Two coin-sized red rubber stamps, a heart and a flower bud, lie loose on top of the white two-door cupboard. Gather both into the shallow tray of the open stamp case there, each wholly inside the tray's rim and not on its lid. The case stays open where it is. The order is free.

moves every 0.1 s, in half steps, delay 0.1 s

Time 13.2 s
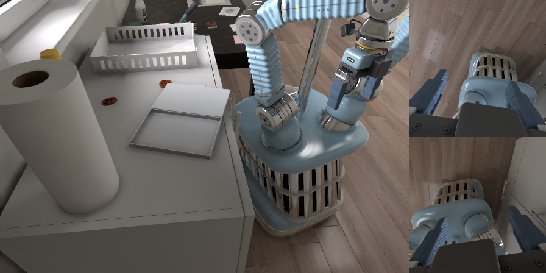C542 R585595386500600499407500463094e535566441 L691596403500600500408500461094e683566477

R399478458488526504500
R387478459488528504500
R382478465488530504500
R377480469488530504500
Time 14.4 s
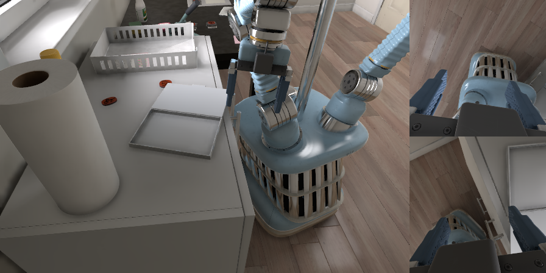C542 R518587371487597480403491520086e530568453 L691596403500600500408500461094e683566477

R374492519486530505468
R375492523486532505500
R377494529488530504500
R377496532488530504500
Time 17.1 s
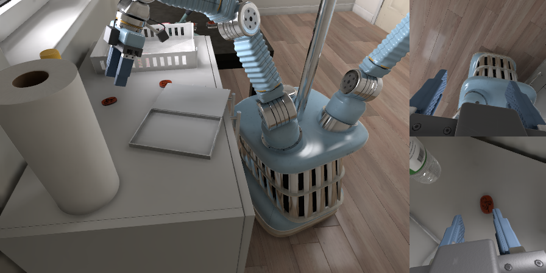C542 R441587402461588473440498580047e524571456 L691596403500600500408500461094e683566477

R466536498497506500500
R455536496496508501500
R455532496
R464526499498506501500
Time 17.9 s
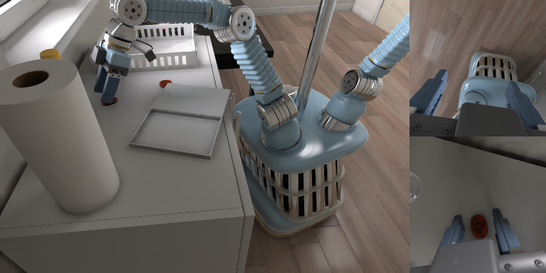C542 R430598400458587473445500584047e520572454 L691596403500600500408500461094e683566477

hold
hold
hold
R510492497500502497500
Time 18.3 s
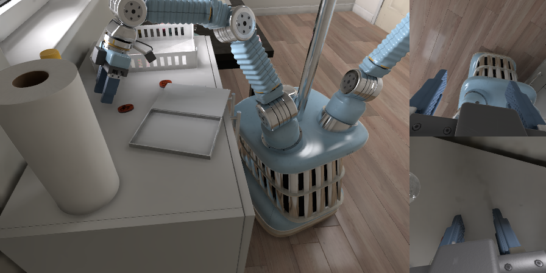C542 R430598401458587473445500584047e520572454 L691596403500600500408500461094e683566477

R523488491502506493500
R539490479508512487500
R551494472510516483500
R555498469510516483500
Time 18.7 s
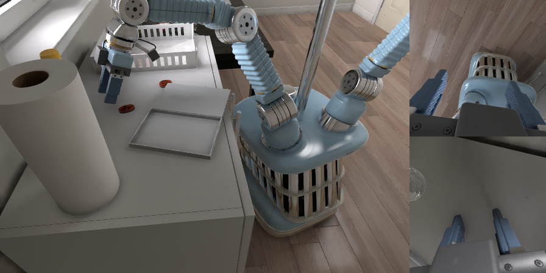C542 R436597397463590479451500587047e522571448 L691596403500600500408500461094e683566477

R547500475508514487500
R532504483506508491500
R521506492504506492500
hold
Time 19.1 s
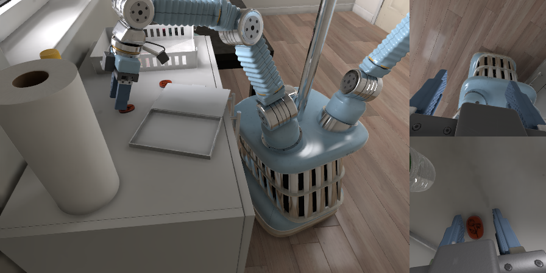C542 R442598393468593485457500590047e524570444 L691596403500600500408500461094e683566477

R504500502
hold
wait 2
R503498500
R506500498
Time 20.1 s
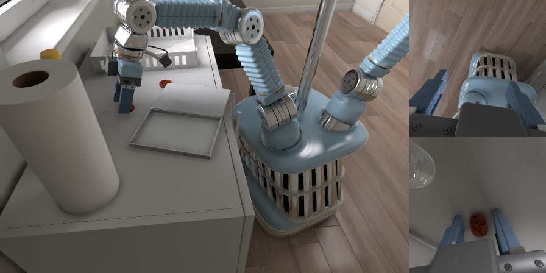C542 R444601392469594486458500591047e524570444 L691596403500600500408500461094e683566477

R501510502
R500510503
R501496502
R500496503
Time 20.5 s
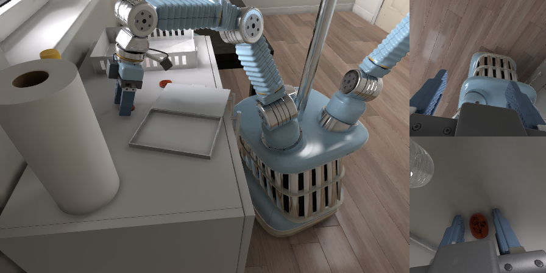C542 R444602392469594485458500591047e524570445 L691596403500600500408500461094e683566477

hold
hold
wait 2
R501496502500500500474
hold
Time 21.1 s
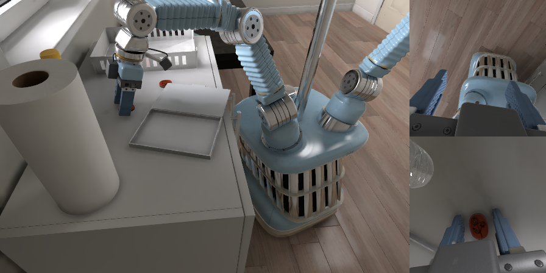C542 R444602392469594486458500591047e524570445 L691596403500600500408500461094e683566477

hold
hold
hold
hold
R502486503500504500490
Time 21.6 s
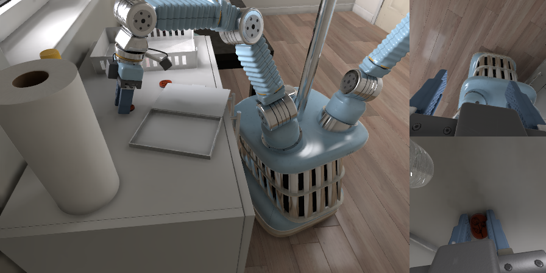C542 R444602392469594486458500591028e524570445 L691596403500600500408500461094e683566477

R506472501500510500500
R518460491500518500500
R533456478500526500500
R553464463500532500500
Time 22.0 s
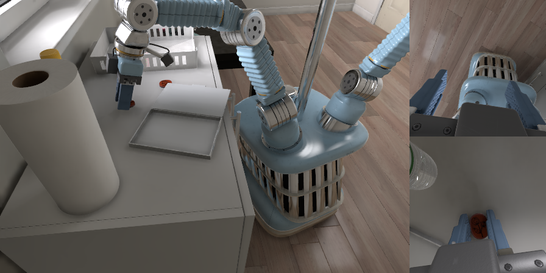C542 R446597391468594488465500594028e525570442 L691596403500600500408500461094e683566477

R567476453500538500500
R575490447500540500500
R577500446500540500500
R569512452500536500500
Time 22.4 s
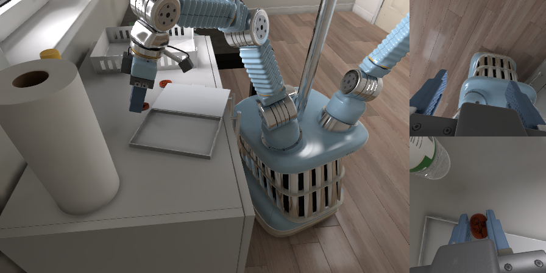C542 R458594382466594496489500599028e528569439 L691596403500600500408500461094e683566477

R557522463500532500500
R538528477499524498500
R523528488499518498500
R509520496499512498500
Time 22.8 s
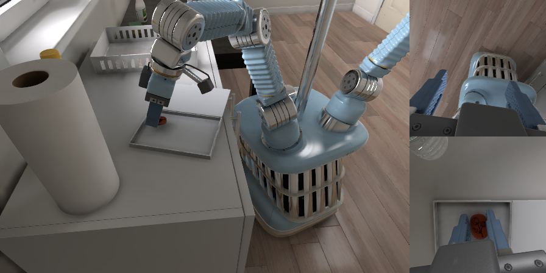C542 R467598375466594503508500600028e529569436 L691596403500600500408500461094e683566477

R503512500
hold
R501500504
hold
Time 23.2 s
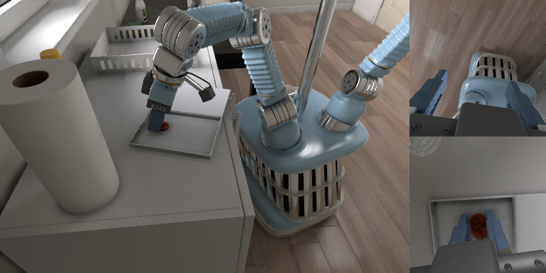C542 R468601374466594504512500599028e529569436 L691596403500600500408500461094e683566477

hold
hold
R501496502500500500512
hold
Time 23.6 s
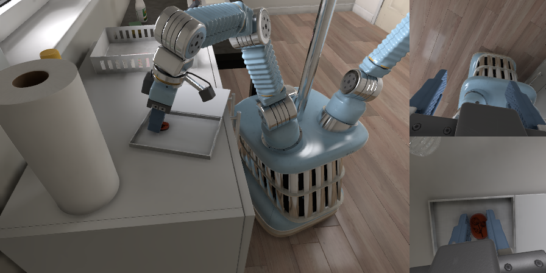C542 R468601374466594504512500599028e529569437 L691596403500600500408500461094e683566477

hold
hold
R500488503498502501500
R501474504498504501500
R501456514499508498500
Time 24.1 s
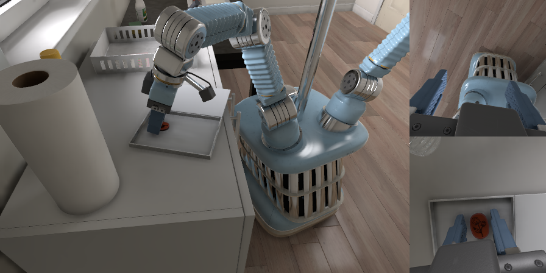C542 R468601374466594504512500599040e529569436 L691596403500600500408500461094e683566477

R501440532500510497500
R500438560499514496517
R500446590499516496500
R497462614499520496500
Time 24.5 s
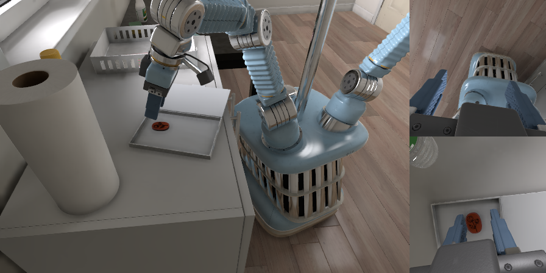C542 R468592379468594506518500598040e529569435 L691596403500600500408500461094e683566477

R499478626499520496500
R500494627499520496500
R498504628499520496500
R498516618499518496500e512506590
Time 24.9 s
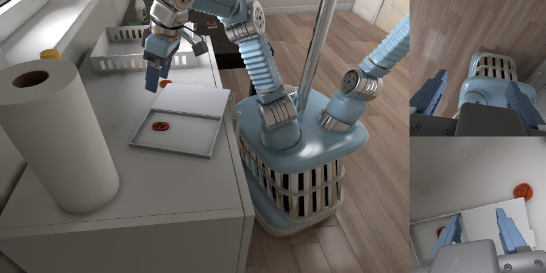C542 R468587401471595509530500595057e527569452 L691596403500600500408500461094e683566477

R499530603499518496500
R500542577499514496500
R500546550499512496500
R500542527500508497500
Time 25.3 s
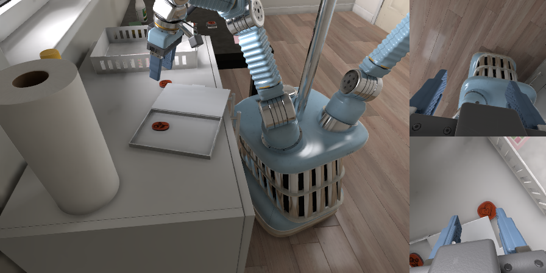C542 R467592421475596511541500591057e530570468 L691596403500600500408500461094e683566477

R501532512499506498500
R501520504499504498500
R501508502
hold
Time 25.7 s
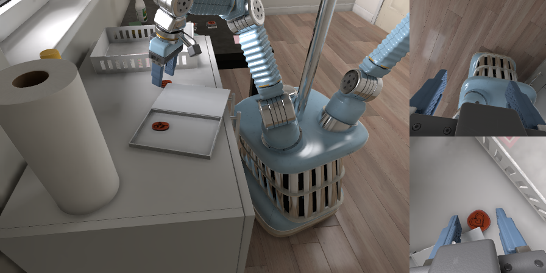C542 R467600424477597512545500589057e531571473 L691596403500600500408500461094e683566477

hold
R501502502
R500508503
R500510503
R500506503
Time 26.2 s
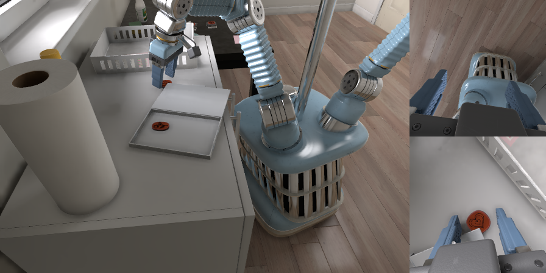C542 R467601424477597512545500589057e531572473 L691596403500600500408500461094e683566477

hold
hold
R500498503500500500474
hold
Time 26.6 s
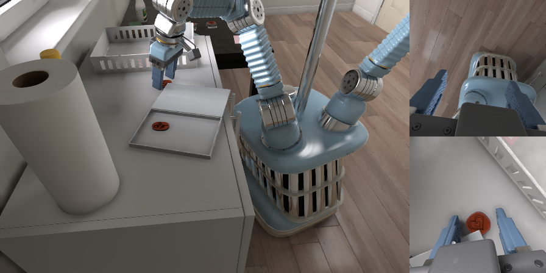C542 R467602424477597512545500589057e531572474 L691596403500600500408500461094e683566477

hold
hold
hold
hold
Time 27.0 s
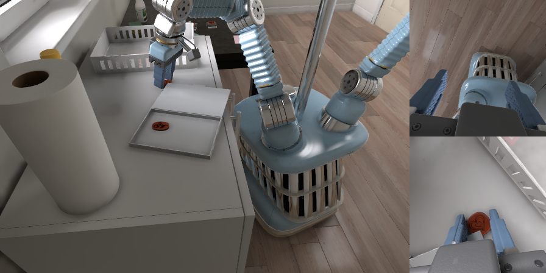C542 R467602424477597512545500589038e531572474 L691596403500600500408500461094e683566477

R490496507
R481496512500500500490
R474494515
R478490511
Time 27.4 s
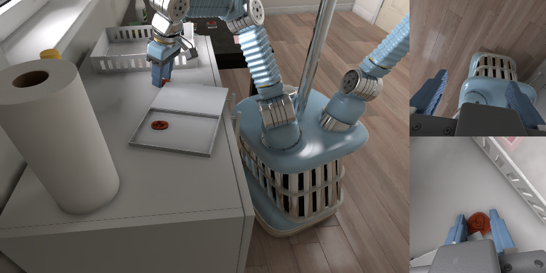C542 R465602425477597512545500589037e530572473 L691596403500600500408500461094e683566477

R488478501501498502500
R500466487501494502500
R515462459500490500500
R526466434500486500500
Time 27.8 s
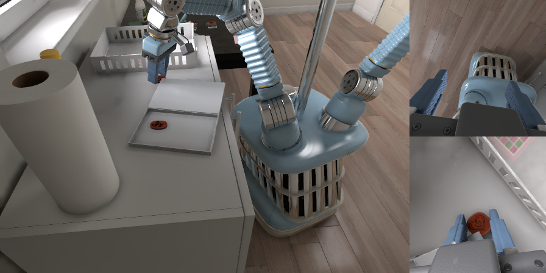C542 R463598425477597512543500590037e529571471 L691596403500600500408500461094e683566477

R536474404500484500500e491492447
R542482389500482500500
R545490379498480501500
R545496379498480501500
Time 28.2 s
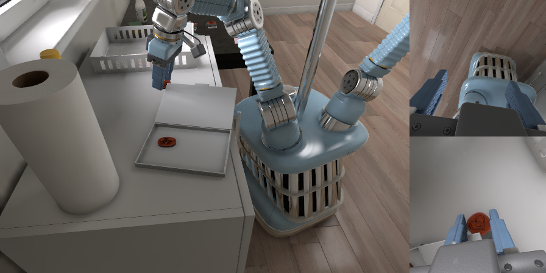C542 R470594406476597509533499594037e528570461 L691596403500600500408500461094e683566477

R545500379498480501500
R545504382499480498500
R542512392499482498500
R536518408499484498500
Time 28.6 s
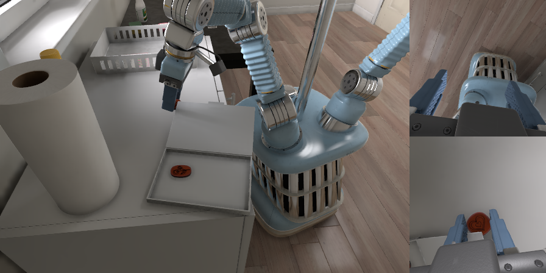C542 R478595384475597506521499598037e529568447 L691596403500600500408500461094e683566477

R525524437498488501500
R515526459498490501500
R507522480
R504514492499496498500
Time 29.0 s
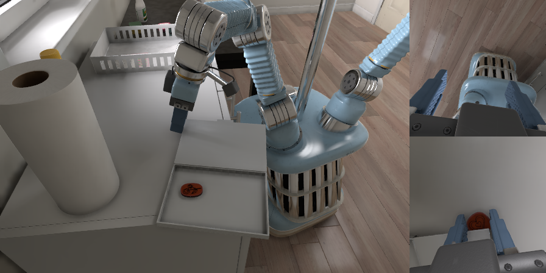C542 R482600372474596504513500599037e530568438 L691596403500600500408500461094e683566477

R503506500
hold
hold
R500496503
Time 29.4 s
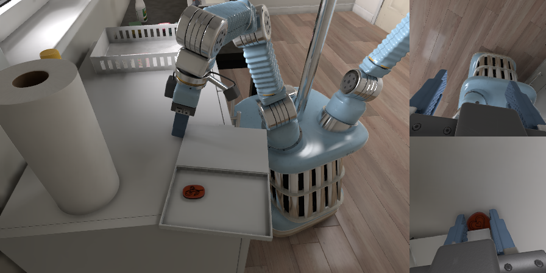C542 R483602371475597503512500599037e530568438 L691596403500600500408500461094e683566477

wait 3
R500496503
hold
hold
R496496508
R489496516
R483496525
R480496530
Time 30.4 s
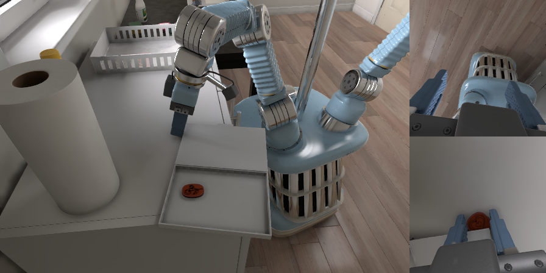C542 R482601372475597503512500599037e530568439 L691596403500600500408500461094e683566477

R478496531
R478496531
R480498527
R487498522
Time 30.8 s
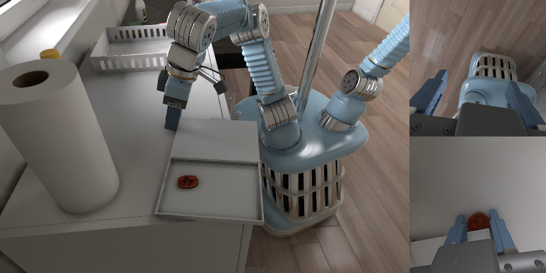C542 R478601377475597503512500599037e529568443 L691596403500600500408500461094e683566477

R492496513
R498496507
R500496503
hold
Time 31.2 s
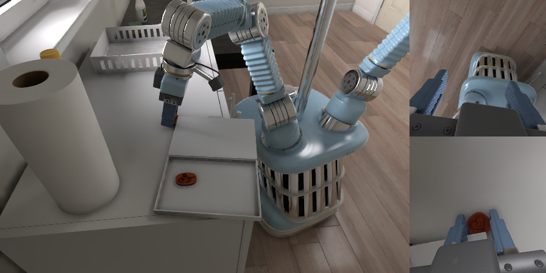C542 R476601380475597503512500599037e529568444 L691596403500600500408500461094e683566477

hold
R500496503
R499496506
R496496508
R496496511
R494496512
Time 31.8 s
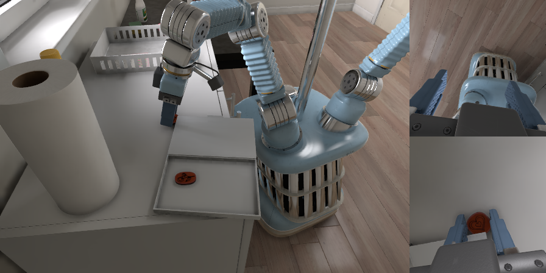C542 R475601381475597503512500599037e529568445 L691596403500600500408500461094e683566477

R492496513
R490498517
R489498518
R487496522
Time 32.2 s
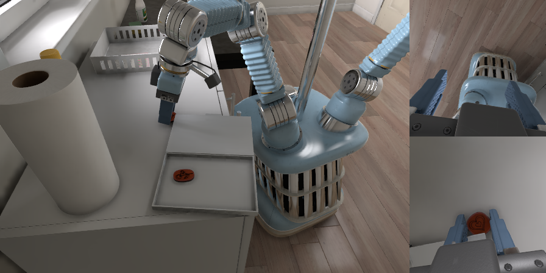C542 R473601383475597503512500599037e529568446 L691596403500600500408500461094e683566477

R485496524
R485496526
R483498528e492504519
R481496529
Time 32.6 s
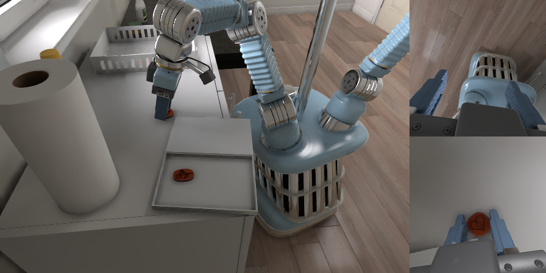C542 R471601387475597503512500599037e528568448 L691596403500600500408500461094e683566477

R481496532
R479496533
R477498537
R476498538
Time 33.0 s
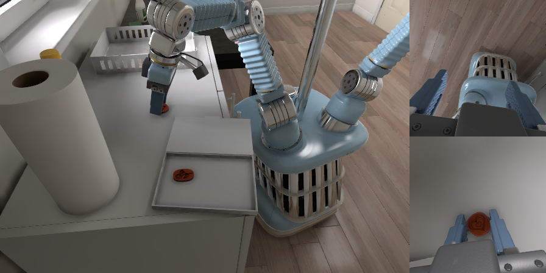C542 R467601393475597503512500599037e527569452 L691596403500600500408500461094e683566477

R476496538
R477496537
R476496535501500502500
R476496538
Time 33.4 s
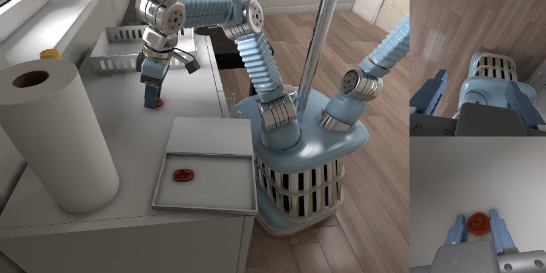C542 R462601399475597503512500599037e527569455 L691596403500600500408500461094e683566477

R475496536
R476496538
R476496535
R477496537
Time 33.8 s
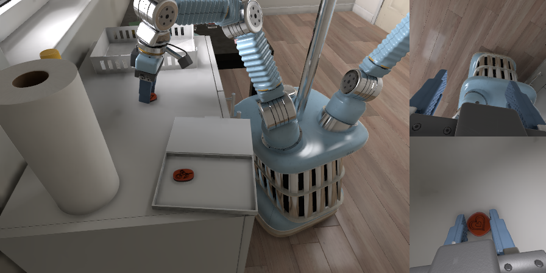C542 R457601406474597504512500599037e526570457 L691596403500600500408500461094e683566477

R477496537
R479498535
R480498530
R485496524
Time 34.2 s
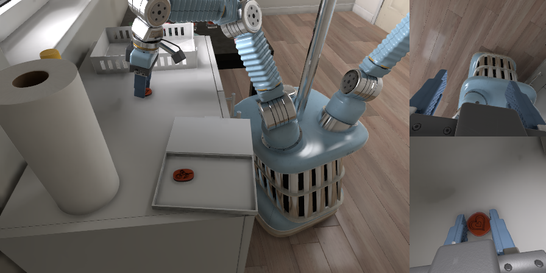C542 R453601412474597503512500599037e526570459 L691596403500600500408500461094e683566477

R490496517
R496496511
hold
hold
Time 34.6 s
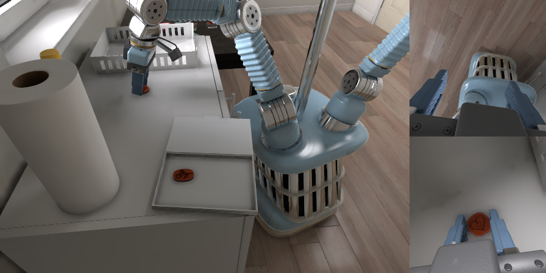C542 R451601415474597504512500599037e525570460 L691596403500600500408500461094e683566477

hold
R503478498
R508460491
R520444470
R535442447
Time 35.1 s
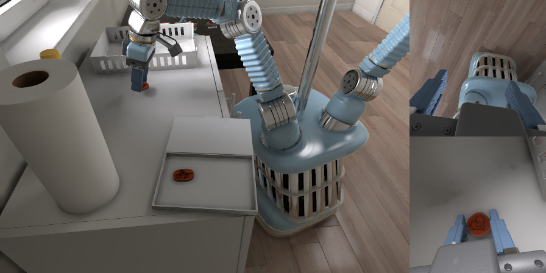C542 R452597414474597504512500599037e526570458 L691596403500600500408500461094e683566477

R550448420500498500500
R560460406
R566474394
R567482393
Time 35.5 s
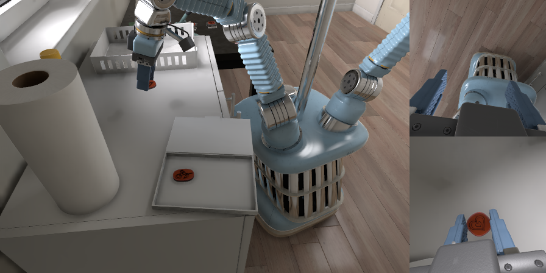C542 R461588398474596504511499599037e527569447 L691596403500600500408500461094e683566477

R567490393499498498500
R569492394
R567496393
R567498393498498501500
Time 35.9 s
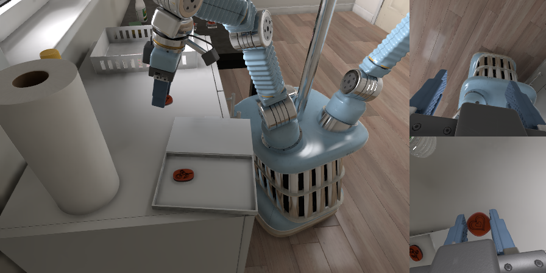C542 R476587375474597503511500599037e531569430 L691596403500600500408500461094e683566477

R567504393497498502500
R567508393494498505500
R567514393489498506500
R565522397488498504500
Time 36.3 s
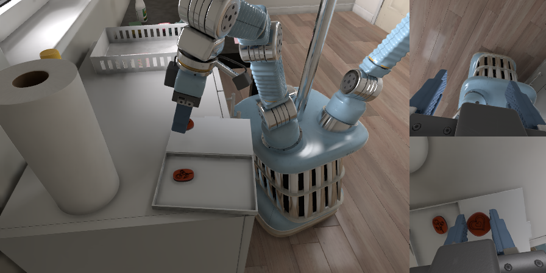C542 R487588357472596501510502600037e535571419 L691596403500600500408500461094e683566477

R556532411
R545542429499498498500
R529544456505498496500
R518540477509500496500
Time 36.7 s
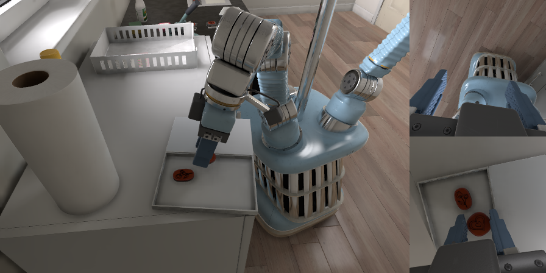C542 R497595341472596498509505599037e539573410 L691596403500600500408500461094e683566477

R507528492508500497500
R502516499505500496500
hold
hold
